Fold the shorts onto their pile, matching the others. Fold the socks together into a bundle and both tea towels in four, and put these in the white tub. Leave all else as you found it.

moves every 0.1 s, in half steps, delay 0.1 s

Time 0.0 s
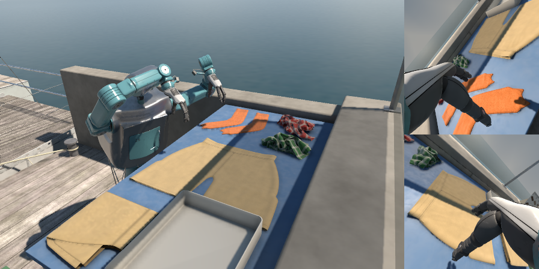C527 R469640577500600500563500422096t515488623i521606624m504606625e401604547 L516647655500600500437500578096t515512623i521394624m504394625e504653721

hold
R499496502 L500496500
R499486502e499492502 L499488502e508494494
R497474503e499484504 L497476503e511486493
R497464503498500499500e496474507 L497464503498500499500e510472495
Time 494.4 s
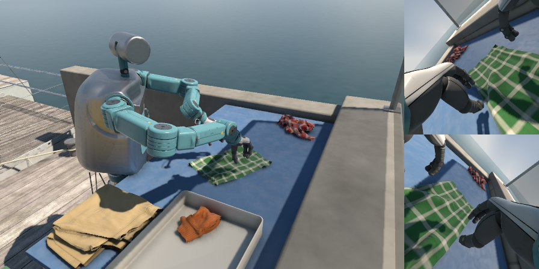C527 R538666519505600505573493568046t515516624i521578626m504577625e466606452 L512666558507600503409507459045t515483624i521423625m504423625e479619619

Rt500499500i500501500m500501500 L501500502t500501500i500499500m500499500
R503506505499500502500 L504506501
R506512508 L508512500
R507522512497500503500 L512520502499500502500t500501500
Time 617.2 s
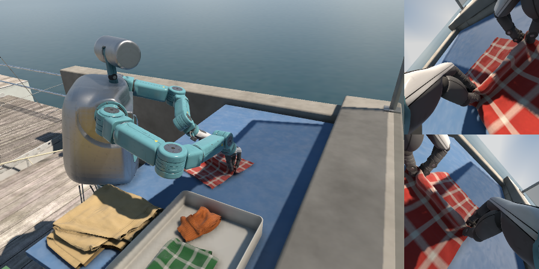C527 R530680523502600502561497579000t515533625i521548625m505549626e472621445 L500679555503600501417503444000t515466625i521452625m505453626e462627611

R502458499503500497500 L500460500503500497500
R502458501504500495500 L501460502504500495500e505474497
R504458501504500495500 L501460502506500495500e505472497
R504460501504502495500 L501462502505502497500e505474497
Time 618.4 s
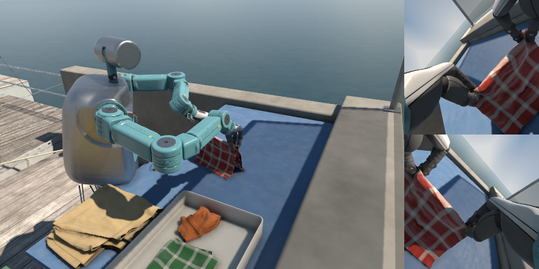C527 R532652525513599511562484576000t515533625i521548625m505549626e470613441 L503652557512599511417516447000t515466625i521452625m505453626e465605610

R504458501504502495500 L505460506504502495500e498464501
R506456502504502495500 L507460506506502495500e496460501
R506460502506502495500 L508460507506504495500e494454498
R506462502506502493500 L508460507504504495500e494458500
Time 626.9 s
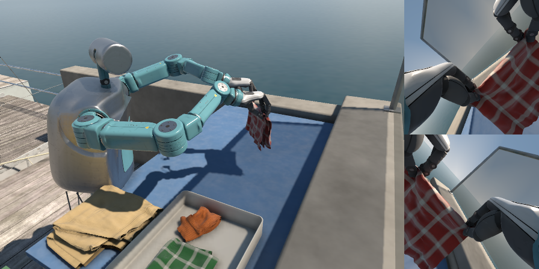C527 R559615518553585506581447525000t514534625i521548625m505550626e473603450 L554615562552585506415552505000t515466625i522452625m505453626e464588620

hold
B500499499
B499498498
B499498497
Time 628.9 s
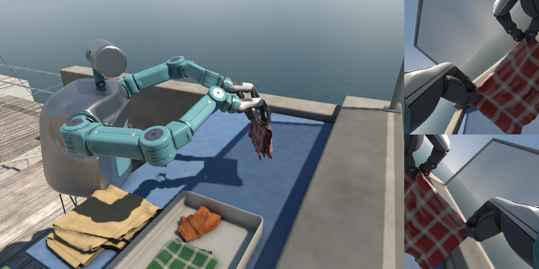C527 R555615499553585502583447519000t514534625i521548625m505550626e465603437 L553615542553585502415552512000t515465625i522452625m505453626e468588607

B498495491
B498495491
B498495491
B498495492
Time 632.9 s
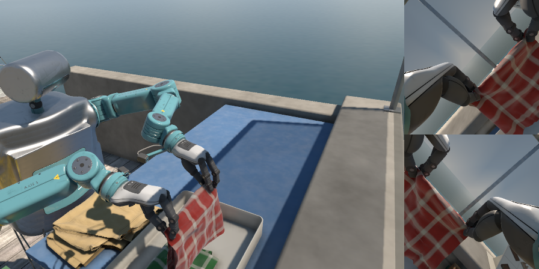C527 R481615367547585474580447472000t513534625i521547625m505550626e372603363 L503615404546585474435552555000t515465625i522452625m505453626e466588505

hold
hold
hold
hold
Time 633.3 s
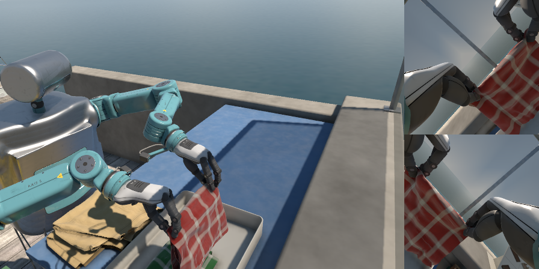C527 R482615368546585474580447472000t513534625i521547625m505550626e372603363 L504615405546585474435552555000t515465625i522452625m505453626e466588505

R500500500 L500500500
hold
hold
hold
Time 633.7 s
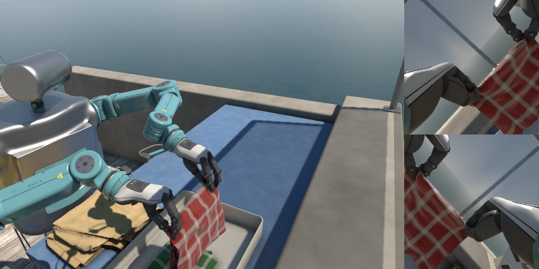C527 R482615368546585474580447472000t513534625i521547625m505550626e372603363 L504615405546585474435552555000t515465625i522452625m505453626e466588505

hold
hold
hold
hold
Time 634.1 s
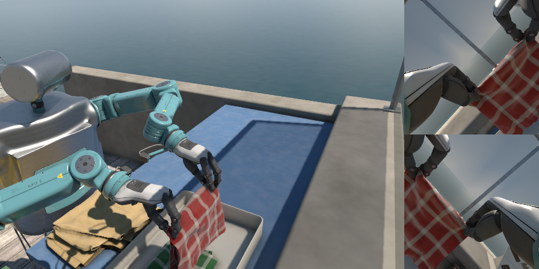C527 R482615368546585474580447472000t513534625i521547625m505550626e372603363 L504615405546585474435552555000t515465625i522452625m505453626e466588505

hold
hold
hold
hold
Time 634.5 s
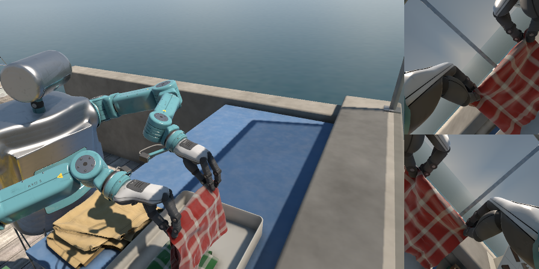C527 R482615368546585474580447472000t513534625i521547625m505550626e372603363 L504615405546585474435552555000t515465625i522452625m505453626e466588505

hold
hold
R503502497 L502502499
R506504495 L506504495
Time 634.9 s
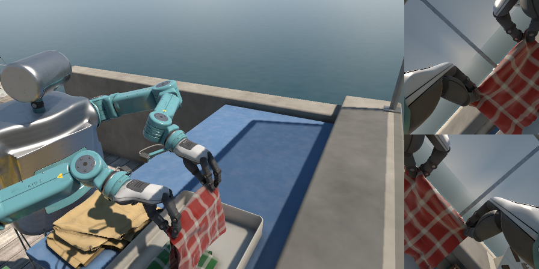C527 R482615368546585474580447472000t513534625i521547625m505550626e372603364 L504615405546585474435552555000t515465625i522452625m505453626e466588505

R509508492 L511508493
R512510489 L513510491
R514514488498500499500 L516514490499500498500
R517518486 L519518487
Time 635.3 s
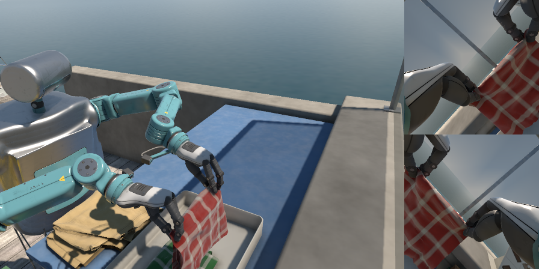C527 R484617366546585474580447472000t513534625i521547625m505550626e374605364 L506617403546585474435552555000t515465625i522452625m505453626e466590503

R518522482499500498500 L519522485
R518524480 L519524485499500498500
R518526482 L519526485
R517528486499500498500 L518528489
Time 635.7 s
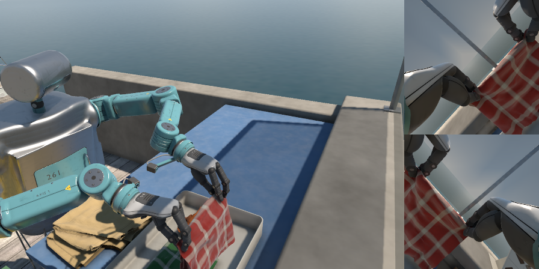C527 R488622363547584473580446472000t513534625i521547625m505550626e376607366 L510622400547584473436554555000t515465625i522452625m505453626e465594500

R514530488 L517528491499502498500
R512528489 L513528491
R509530492 L510530495
R506532495 L507532498e500512494
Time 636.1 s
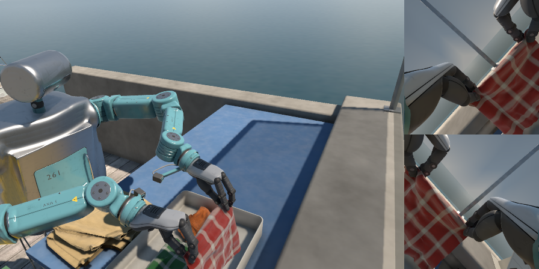C527 R491628360548583473579445473000t513534625i521547625m505550626e377611367 L513628398548583472437555555000t515465625i522452625m505453626e465598498

R503534497 L507536498e499512496
R504536495 L505536497
R504538495 L504538499502500501500
R501536496501500502500 L504536501
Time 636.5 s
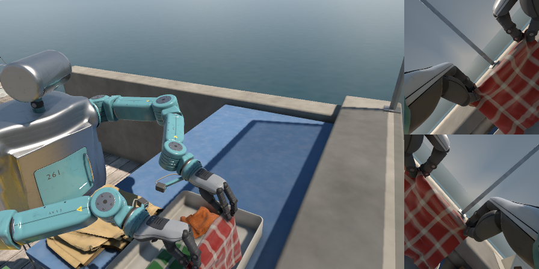C527 R492634360548583473579445473000t513534625i521547625m505550626e378614368 L514634397548583472437555555000t515465625i522452625m505453626e465600497

R498532499 L501530502
R496528501501502502500e498506499 L497526503501500502500
R488524505501502502500 L491522508
R481518509501500504500 L482520511501500502500
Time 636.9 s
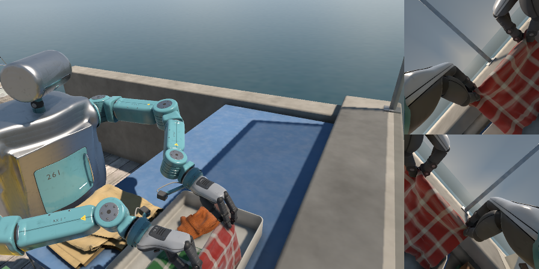C527 R492642360547584473580447472000t513534625i521547625m505550626e377617368 L514641397547584473436553555000t515465625i522452625m505453626e466604497

R473518513 L474518517503500503500
R468516516501500502500 L471518521503500505500
R466518517503500503500 L469518520e507498519
R468518517503500505500 L471518521503500503500
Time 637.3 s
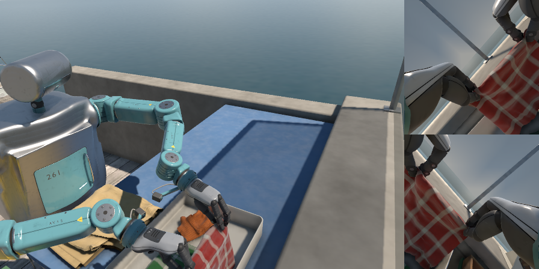C527 R486645363545585474581449472000t513534625i521547625m505550626e373620365 L508645401544586474435551556000t515465625i522452625m505453626e467605500

R471518514503500505500 L474518517503500505500
R473520513503500505500 L476520518503500505500
R476522512503500505500 L476520516503500505500
R475520513503500505500 L476520516503500505500
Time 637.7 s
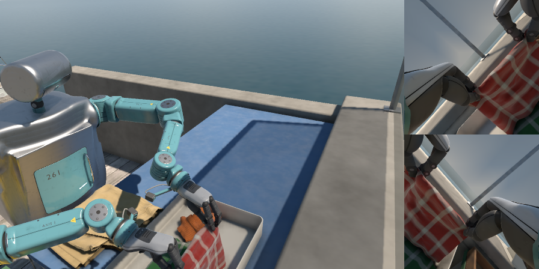C527 R481649366543587476582451471000t513534625i521547625m505550626e370621363 L503649404542587475433549557000t515465625i522452625m505453626e468606502

R475520513503500505500 L476520516503500505500
R476522512503502505500e486502492 L478522516503500503500
R476522512503502505500 L479522515505500504500
R476520512503500505500 L477522514505500506500
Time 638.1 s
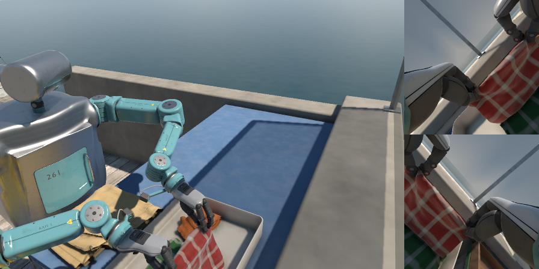C527 R475654370539589477584455469000t513534625i521547625m505550626e367623361 L497654407539589477432545558000t515465625i522452625m505453626e468608505

R474522511503500505500 L477522514503500505500e502500507
R476522512503500505500 L476522516503500505500
R476522512503500505500 L478522516
R476522512503500505500 L478522516503500505500
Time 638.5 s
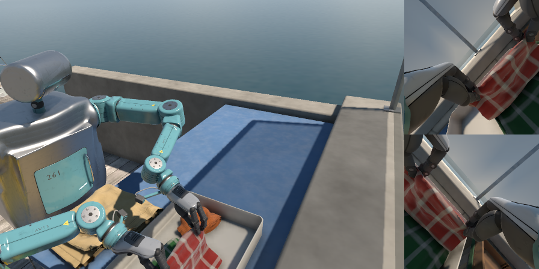C527 R471658372537591479585458469000t513534625i521547625m505550626e365624360 L493658410537591478431542558000t515465625i522452625m505453626e469608506

R476522512503500505500 L479522515503500505500
R476522512503500505500 L479522515505500506500
R476524512502500507500 L479524515
R476524512502500507500 L479524515503500505500
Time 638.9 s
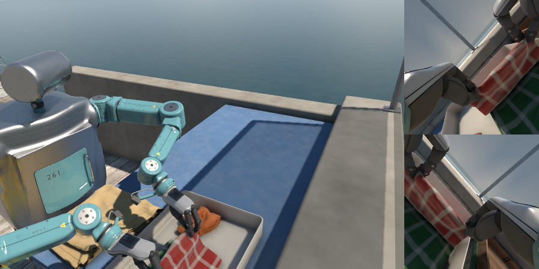C527 R465663375534592481587462468000t513534625i521547625m505550626e361627359 L487663413533592481429538559000t515465625i522452625m505453626e469611507

R478524512503500505500 L479524515505500506500
R478524512503500505500 L479522515505500506500
R476524512503500505500 L479524515503500505500e499504502
R476522512503500505500i497478488 L479524515503500505500
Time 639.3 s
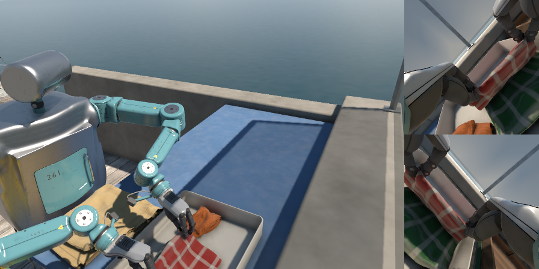C527 R461668378531594483588465468000t513534625i521547625m505550626e360629359 L483668415530594482428534560000t515465625i522452625m505453626e469613508

R476522512502500507500 L479522515503500505500
R476526512502502507500e493502496 L478524516505500506500
R478524512503500505500 L479524515505500506500
R478522510505500506500 L479524515505500506500
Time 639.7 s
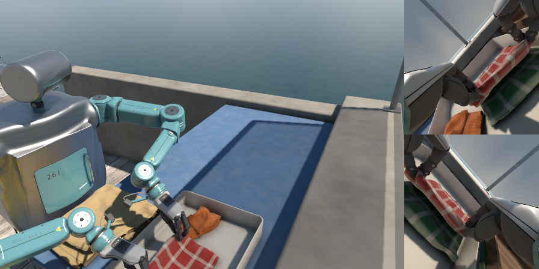C527 R456673380527595484589469467000t514534625i521547625m505550626e358630359 L478673418527595484427531561000t515465625i522452625m505453626e469614508

R478522510504500507500 L481520513503500505500
R481518509502500507500 L484518512503500505500
R483516507503500505500 L486514511503500505500
R486512506 L487512509503500503500
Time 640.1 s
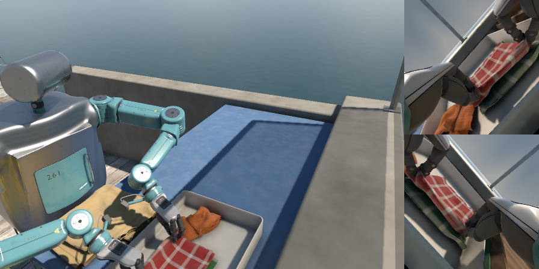C527 R452677383523596486590474466000t514534625i521547625m505550626e356631358 L474677420523596486425527561000t515465625i522452625m505453626e469617509

R488510505501500502500 L491510508503500503500
R493508502501500504500 L494508507
R496504501
hold
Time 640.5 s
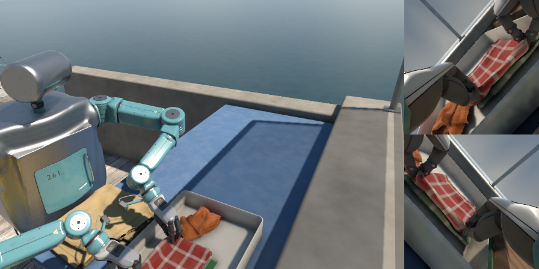C527 R450679384521597488591476466000t514534625i521547625m505550626e356632358 L472679422521597488425524561000t515465625i522452625m505453626e469617509

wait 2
Rt506535484i497482490m500488493 Lt504466484i497520489m500510494
Rt503518493i499497497m499501497 Lt502483493i499504497m500497498
Rt502498499i500516501m499513500 Lt501503499i500485501m499482500
Rt501489500i500521501m499516500 Lt500512500i500479500m498480500
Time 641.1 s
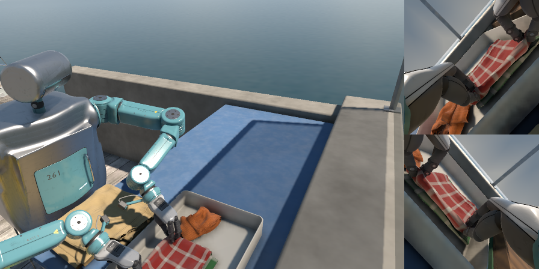C527 R450679384521597488591476466000t514534624i521548625m505551626e356632358 L472679422521597488425524561000t515465625i521451625m507451626e469618509

Rt501486501i500521500m500516499 Lt500516501i499480500m498481500
Ri500512500m500511499 Lt500511501i499488500m499491500
Rt500497500i500504500m500505500 Lt500504500i500497500
Ri500499500
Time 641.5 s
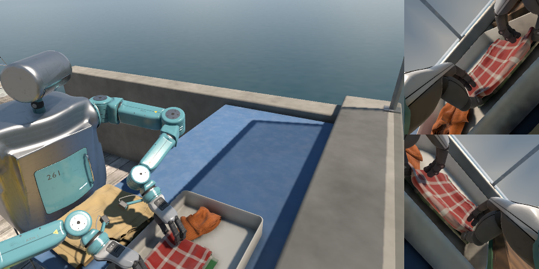C527 R450679384520597488591476466032t515523624i521571625m504570625e355632358 L472679422521597488425524561032t515477625i521429625m504429625e469618509

hold
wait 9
L500500500501500502500
R500500500503500503500 L500500500503500505500
R500500500504500507500 L500500500505500506500e501488498
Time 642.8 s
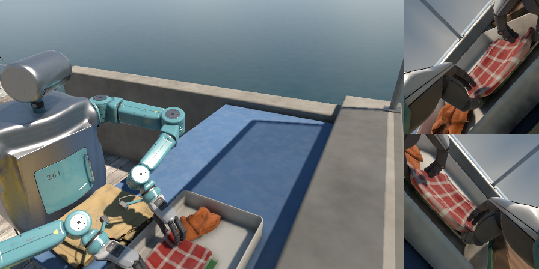C527 R450679384520597488591477466031t515524624i521570625m504570625e356632358 L472679422520597489425523562032t515477624i521430625m504429625e469617509

R500498500505502510500 L499500502505500510500e501486498
R495498503507502512500 L495498503509500513500
R490498505510500516500 L492496506510500516500
R488494507510500516500 L488494507510500516500
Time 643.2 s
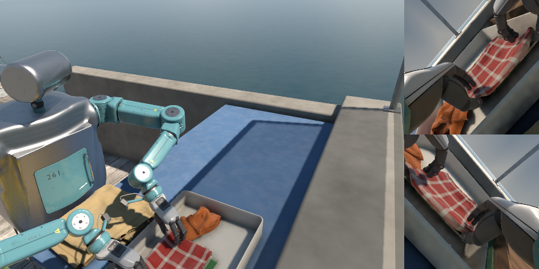C527 R449679384514599491592484464031t515524624i521570625m504570625e357630358 L471679423514599493423515562032t515477624i521430625m504429625e469615509

R490490505509500513500 L489490507508500515500
R494480505506500508500 L494482505
R498468501501500502500 L500468500
R501460498498500499500 L501458498499500498500
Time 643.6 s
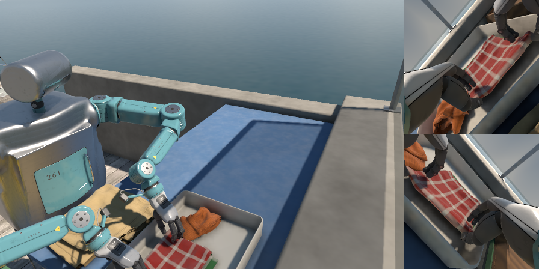C527 R447676386504600498593495464031t515524624i521570625m504570625e358627358 L469676424504600498423504563032t515477624i521430625m504429625e469612509

R503454497497500497500e504474495 L502454499
R505454497e502472494 L505456497499500498500e501470502
R503458497499500498500 L505458497497500497500
R503462497499498496500 L506460500497500495500
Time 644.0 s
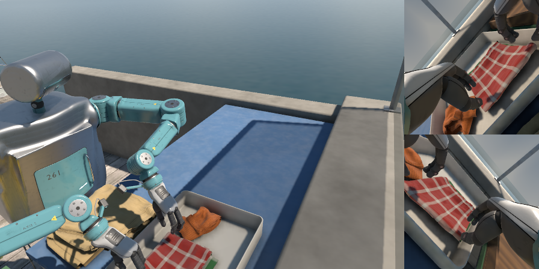C527 R447668385506600496593493464031t515524624i521570625m504570625e359623357 L469668424505600497423506563032t515477624i521430625m504429625e470608510

R503462497497498495500 L507462504499500496500
R502462494497500497500 L509464505499500496500
R502462492497500497500 L511464505497500497500
R503464490 L512462508497502497500
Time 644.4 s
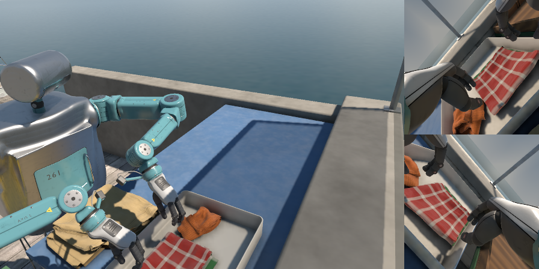C527 R448659384509599495593490465031t515524624i521570625m504570625e358619356 L471660424509600496423510563032t515477624i521430625m504429625e470604512

R503464490499500496500 L512464510499502496500
R501464490497500495500 L514464510499500496500
R501464490497498497500 L516464511497500495500e499478516
R502466488497498497500 L517466513
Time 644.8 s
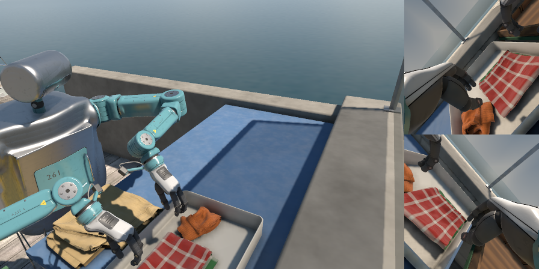C527 R448651382512599493593486465031t515524624i521570625m504570625e357615355 L474651426512599494424513563032t515477624i521430625m504429625e470599516

R502470488 L515470513499500498500
R501476490499500498500 L514476510499502498500
R500480492499500498500 L512480508
R500484492499500498500 L508484507499500498500
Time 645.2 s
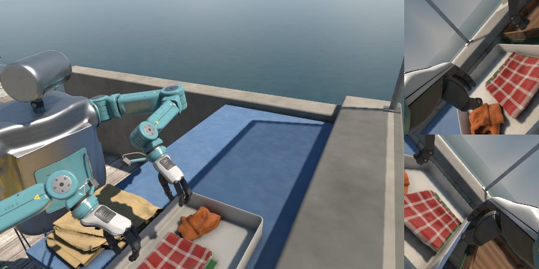C527 R449645380514599492593484466031t515524624i521570625m504570625e357613355 L477645429514599492425516564032t515477624i521430625m504429625e470596520

R502488494 L507488506
R501494496 L505494504
hold
R500500500
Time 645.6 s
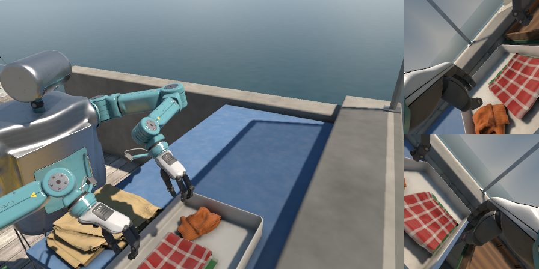C527 R449643379515599491593483466031t515524624i521570625m504570625e356613355 L479643430515599492425517563032t515477624i521430625m504429625e470596521

hold
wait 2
R498496499t500497500i500503500m500503500 L499496502t500503500i500497500m500498500
R496492499499500498500t500491500i500509500m500509500e493490496 L499490504t500508500i500492500m500492500
R494486498t500486500i500514500m500514500 L498484508499500498500t500513500i500487500m500487500
